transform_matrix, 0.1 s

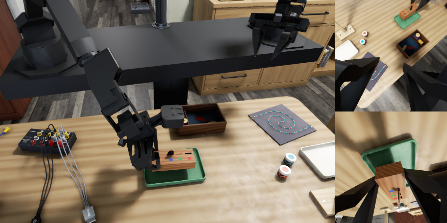R 507 -176 54, 5 39 -92, -99 13 1, 43. L 352 175 231, 36 -37 -86, -83 -54 -11, 45. Camera 840 -241 507, -73 20 -65, 25 97 1
right matrix: -0.121 -0.992 0.045 0.507 -0.913 0.129 0.387 -0.176 -0.390 0.006 -0.921 0.054; gripper: 0.043
left matrix: 0.423 -0.833 0.356 0.352 -0.754 -0.542 -0.371 0.175 0.502 -0.112 -0.858 0.231; gripper: 0.045

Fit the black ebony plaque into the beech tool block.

right matrix: -0.119 -0.992 0.044 0.507 -0.912 0.127 0.389 -0.175 -0.391 0.007 -0.920 0.049; gripper: 0.033
left matrix: 0.425 -0.833 0.355 0.352 -0.753 -0.543 -0.372 0.175 0.502 -0.109 -0.858 0.231
